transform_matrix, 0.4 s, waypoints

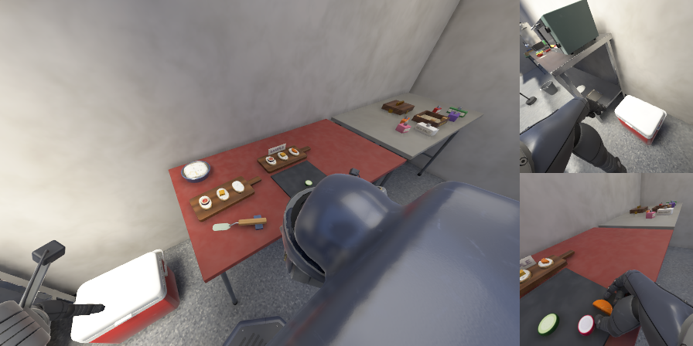R 168 -721 23, 71 -1 -71, -2 -100 0, 19, tips 15 23 125, 15 71 126, 7 43 74, -10 40 66, -22 39 59. L 433 130 173, 18 -21 -96, -73 -68 1, 96, tips 15 12 123, 21 -106 124, 4 -106 125, -13 -107 122, -28 -104 102. Base. Head -51 43. Camera 84 -66 623, 46 -57 -68, -78 -63 0
right matrix: 0.707 -0.018 0.707 0.168 -0.015 -1.000 -0.011 -0.721 0.707 -0.003 -0.707 0.023; gripper: 0.019; thumb: 0.015 0.023 0.125; index: 0.015 0.071 0.126; middle: 0.007 0.043 0.074; ring: -0.010 0.040 0.066; little: -0.022 0.039 0.059
left matrix: 0.660 -0.729 0.181 0.433 -0.699 -0.684 -0.210 0.130 0.277 0.012 -0.961 0.173; gripper: 0.096; thumb: 0.015 0.012 0.123; index: 0.021 -0.106 0.124; middle: 0.004 -0.106 0.125; ring: -0.013 -0.107 0.122; little: -0.028 -0.104 0.102
base: 0.000 0.000 0.000
head: -0.890 0.745

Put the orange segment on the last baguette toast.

right matrix: 0.707 -0.019 0.707 0.167 -0.016 -1.000 -0.012 -0.721 0.707 -0.002 -0.707 0.024; gripper: 0.008; thumb: 0.015 0.031 0.124; index: 0.015 0.063 0.125; middle: 0.007 0.044 0.074; little: -0.021 0.039 0.059
left matrix: 0.660 -0.730 0.181 0.433 -0.699 -0.684 -0.210 0.130 0.277 0.012 -0.961 0.173
